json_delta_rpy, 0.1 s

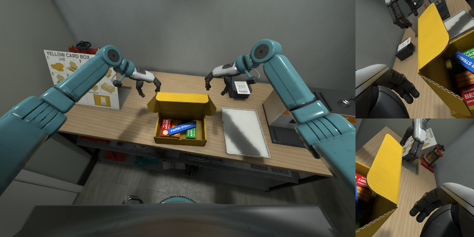R 571 -170 999, 1 3 -100, 50 86 3, 52, tips 15 13 124, 22 80 125, 4 80 125. L 592 133 961, 1 -2 -100, -36 93 -2, 52, tips 15 -14 124, 21 -80 125, 4 -81 126. Base. Head 0 54. Camera 123 0 1406, 58 0 -81, 0 -100 0

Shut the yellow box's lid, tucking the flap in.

{"right": {"position": {"x": 0.2, "y": 2.4, "z": -10.6}}, "left": {"position": {"x": -0.2, "y": -3.5, "z": -0.1}, "rotation": {"roll": -0.1, "pitch": 0.0, "yaw": 0.2}}}
